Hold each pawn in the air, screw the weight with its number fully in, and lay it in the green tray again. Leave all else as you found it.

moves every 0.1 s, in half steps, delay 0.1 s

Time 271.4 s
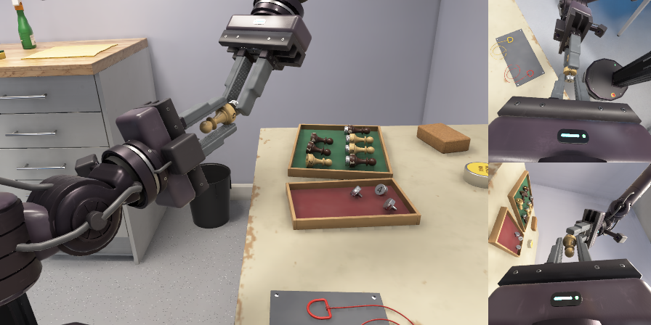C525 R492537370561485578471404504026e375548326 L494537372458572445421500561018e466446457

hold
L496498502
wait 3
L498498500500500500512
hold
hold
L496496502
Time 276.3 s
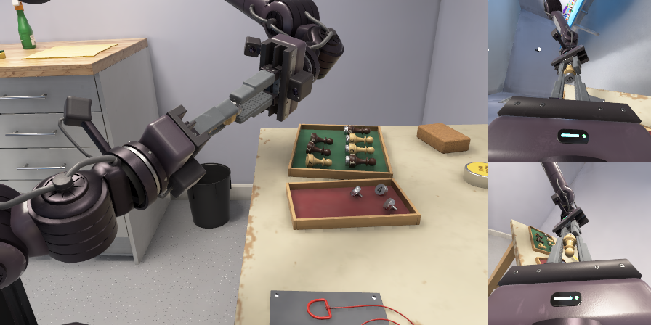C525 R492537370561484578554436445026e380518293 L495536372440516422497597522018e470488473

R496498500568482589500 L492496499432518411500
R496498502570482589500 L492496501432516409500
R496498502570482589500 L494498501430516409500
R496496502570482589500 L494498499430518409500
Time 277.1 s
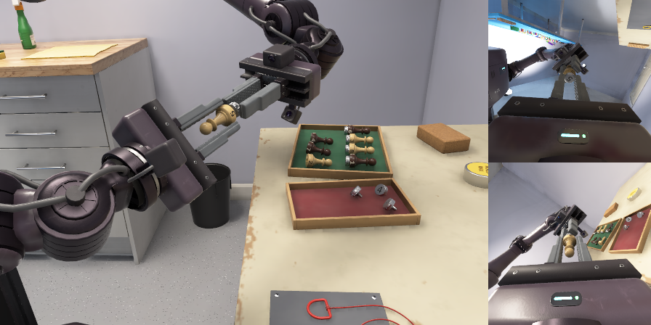C525 R492537369561485578548585479026e373532297 L494536372439515422579499438018e471488473

R495496505570482589500 L498498500430516409500
R495496505570482587500 L498498500432514409500
R493496505570482587500 L498498500432514409500
R493496505570480589500 L498498500430516409500
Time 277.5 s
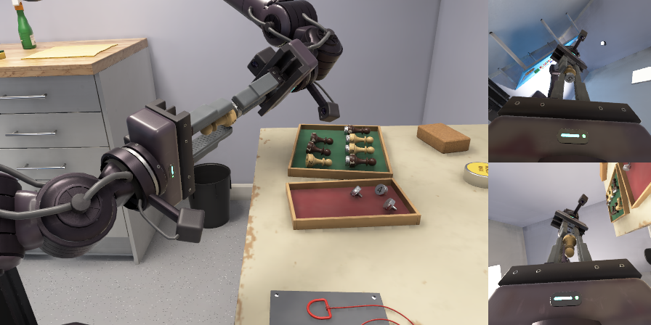C525 R492537369562485577483593533026e371538303 L494536372439515422543424452018e471487473

R495496505570480589500 L498498500430516409500
R495498505570480589500 L498498500430516409500
R495498505570480589500 L498496502430516407500
R495498507568480589500 L498496502432516408500e500504500
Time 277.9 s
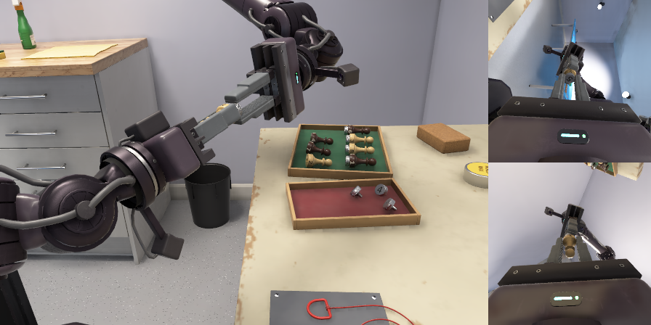C525 R492537369562485577430533563026e371544311 L494536371439514422476403501018e471487472

R495498505568480589500 L496496500432516409500
R493498505570480589500 L496494500430516409500
R495502505570480589500 L496496502430516409500
R495500505570480589500 L498496502430516409500
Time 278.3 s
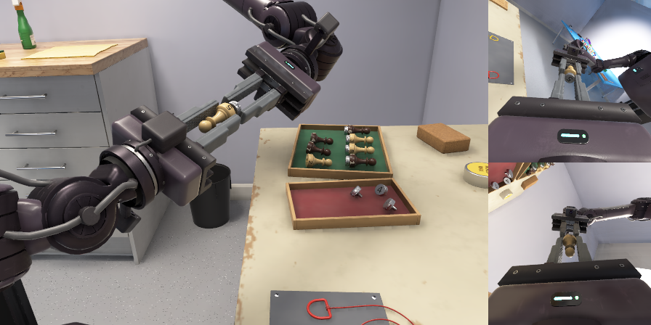C525 R492536369561485577428449547026e373547319 L494536371439515422426453548018e471487472

R498502504568480589500 L496496500430516409500
R498502504558484575500e512498516 L496496500443514423500
R498500504529492542500 L496494502469508458500
hold
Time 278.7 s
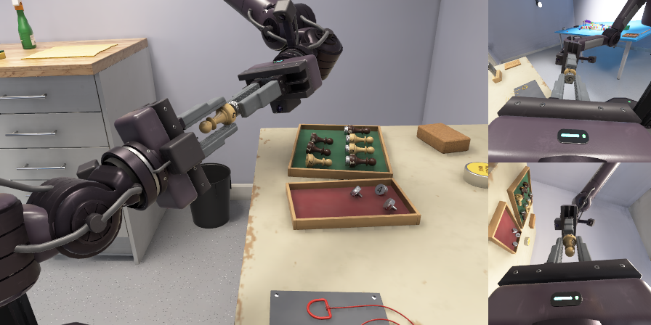C525 R492537369561484578469405505026e375548325 L494537371440516422426526562018e471486472

R498500502500500500500
R498502504
R498502504498500500500
L494496499500498500512
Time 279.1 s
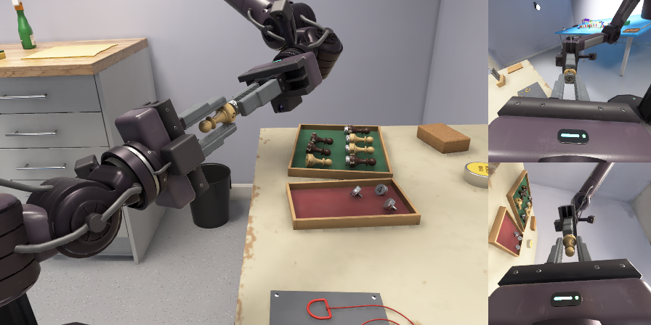C525 R492536369561484578471404503026e375548325 L494536371439516422427528562018e471485472

hold
hold
hold
hold
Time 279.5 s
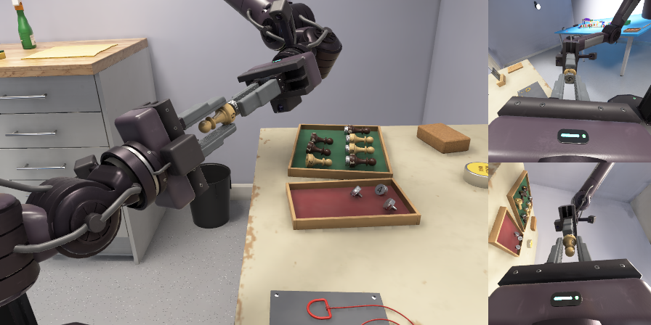C525 R492536369560484578471404503026e375548325 L494536371440516422427528562019e471485472

L496496502500500502500
R498496500488502484500 L496498504510498515500
R496496500462508449500 L496498504538490551500
R496498498439514422500 L494496503561484578500
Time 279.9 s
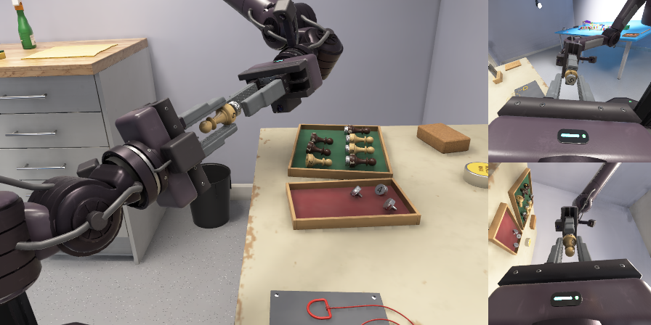C525 R492537370560485579462408511026e375548325 L494536371439515422423516562030e471486472

R496498500430516411500 L494496503568482587500
R496496500430516411500 L494496503568482589500
R498496500430516411500 L494498503568482591500
R498498500428516411500 L496498504570482591500
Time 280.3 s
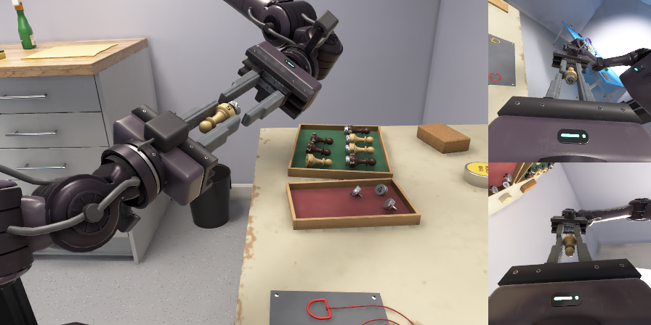C525 R492537370560486579422468554026e374546317 L494536371440515422433437539030e471487472

R496498500430518411500 L496496502570482589500
R496498500430518411500 L494496501570482589500
R496498502428518411500 L492496503568482591500
R496498502430518411500 L494496503568482591500
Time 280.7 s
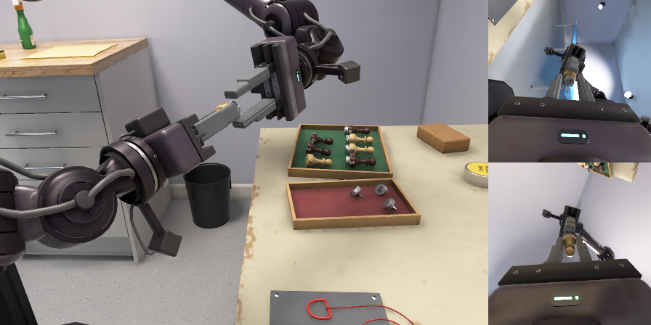C525 R492537370561488578437552558026e372542309 L494536371440515422491401488030e471488473

R496498500430518411500 L496498504570482589500
R496498500430518411500 L496498502570482589500
R496498500432518411500 L494496501568482591500
R498498500432518411500 L494496501568482591500
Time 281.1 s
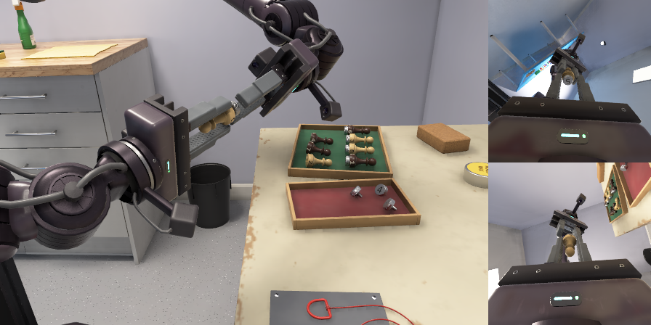C525 R492537370563487576498598519026e371538302 L494536371440515422555437445030e471488473

R498498502430518409500 L494496503570482589500
R496498502430518411500 L494498503570482589500
R496498500432518411500 L494498501568482591500
R498498500432516411500 L494498501568482591500
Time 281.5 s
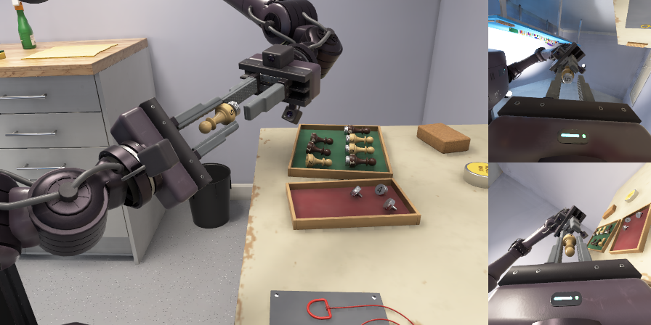C525 R492537370564484575559573466026e372533297 L494536371440516421580519443030e470487473

R498500500430516411500 L496496502568484591500
R498498500430518409500 L496496502570484591500
R498498500432518409500 L494496501570482589500
R496498500432518411500 L494496501568482589500
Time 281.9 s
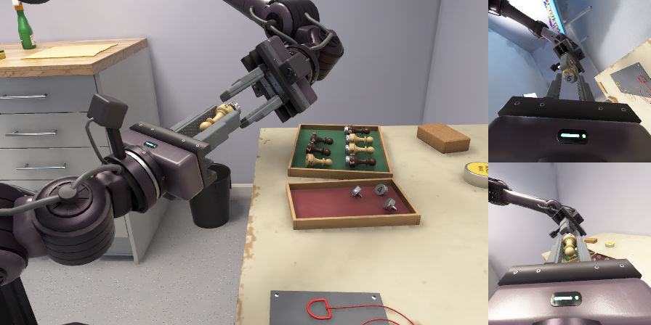C525 R492537370561481577577495437026e376526295 L494536371440515422546587482030e471488473

R496496502430518411500 L494498503568482591500
R498496500440514425500 L494498501557484577482
R498498500468506460500 L496498502532492540500
hold
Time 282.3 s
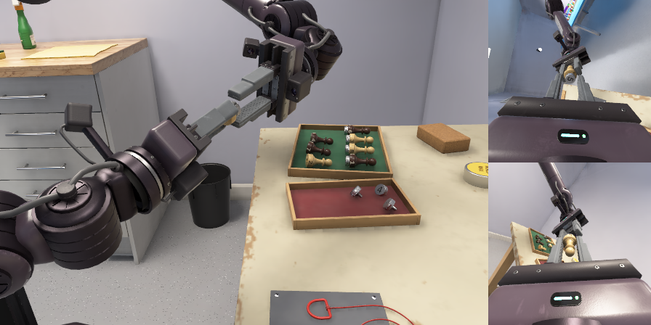C525 R492537370559481579547428448026e381519294 L494536371440515421488595527030e470488473

hold
L494496501
hold
hold
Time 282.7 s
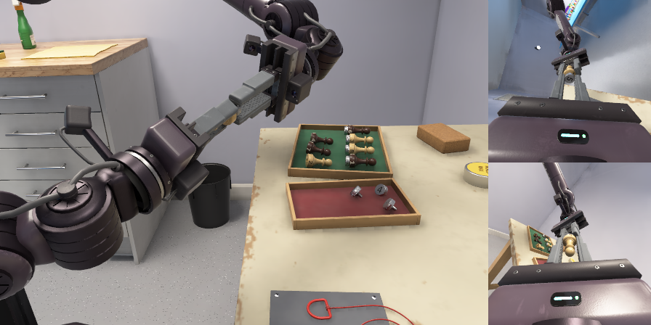C525 R492537370559481579546427449026e381518294 L494536371440516422487595529019e470488473

hold
R496498500511498513500 L494496501487502486500
R496500502539492549500 L494496499461510451500
R496500502561486578500 L494496499441516423500
R498498502568482589500 L494496499432518411500
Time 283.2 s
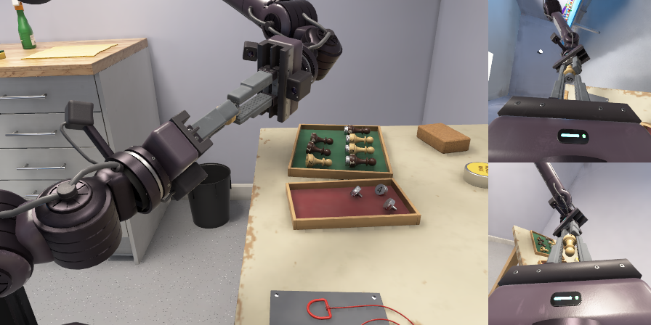C525 R492537370560481578558443442026e379520294 L494536371440515422504599516019e470488473

R498498502570482589500 L494496499430518409500
R496498502570482589500 L494498499430516409500
R496498502570482589500 L494498499430516409500
R496496502568482589500e491522511 L496498500432516409500
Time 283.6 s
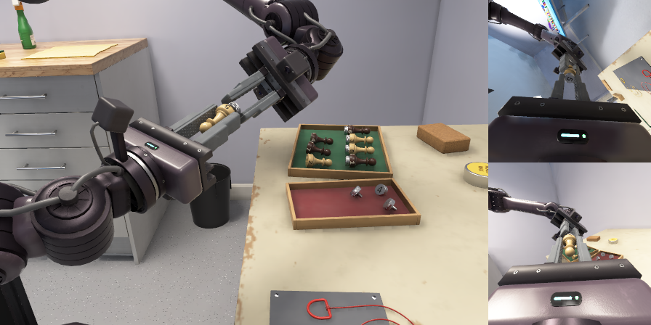C525 R492537369562481576578526443026e374528295 L494536371439515422563568464019e470488473

R496496504568482589500 L496498500432516409500
R496496504570482589500 L496498500430516409500
R496496504570482589500 L498500500430516409500
R496496504570482587500 L498498500432516409500
